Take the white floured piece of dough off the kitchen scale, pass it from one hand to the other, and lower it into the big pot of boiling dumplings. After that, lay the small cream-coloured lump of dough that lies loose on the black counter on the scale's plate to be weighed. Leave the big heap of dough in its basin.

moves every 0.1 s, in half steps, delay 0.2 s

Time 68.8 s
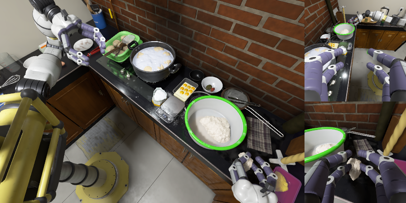C558 R610699280541541581589500455020t529477734i529523734m471524735r471476735e470675158 L414623406564557449438500421089t530558734i529443734m471442734r471558734e301669490

Rr500509497
hold
Rm500492497r500510497
hold
Rr500509497
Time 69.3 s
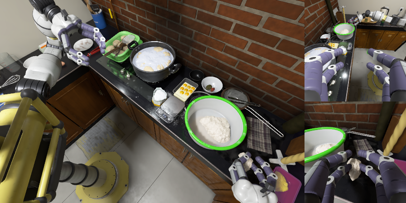C558 R610699280541541581589500455020t529477734i529523734m471523735r471476735e470675158 L414623406564557449438500421089t530558734i529443734m471442734r471558734e301669490

hold
Rm500493497
hold
Rr500508497
hold
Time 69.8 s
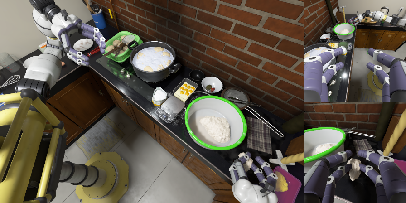C558 R610699280541541581589500455020t529477734i529523734m471522734r471477734e470675158 L414623406564557449438500421089t530558734i529443734m471442734r471558734e301669490

Rm500494498r500507497
Rr500507498
Rr500506498
Rm500495498
hold
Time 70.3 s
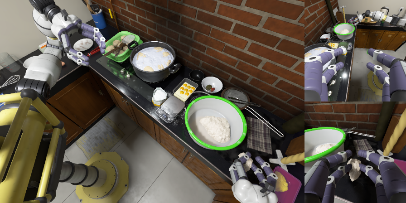C558 R610699280541541581589500455020t529477734i529523734m471522734r471478734e470675158 L414623406564557449438500421089t530558734i529443734m471442734r471558734e301669490

Rm500495499
Rr500505498
R496490499t500501500i500499500m500498500r500503499
R489464496498500500500t500503499i500497499m500497499r500504499e500474478
R479436492496502501500t500501500i500499500m500499500r500500501
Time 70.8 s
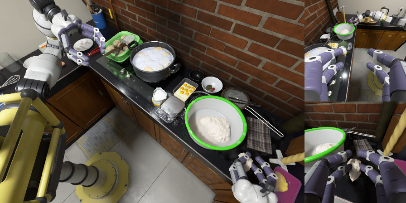C558 R610699280541541581589500455020t529477734i529523734m471523734r471478734e470675158 L414623406564557449438500421089t530558734i529443734m471442734r471558734e301669490

R470412488495502503500t500502499i500497499m500496498r500504499
R458402496495500503500t500500501i500500501m500498500r500502500
R447404508493500505500t500501500i500499500m500497499r500504499
R436416524t500501500i500498500m500496499r500505499
R425432540495498503500t500501500i500499500m500498499r500502499
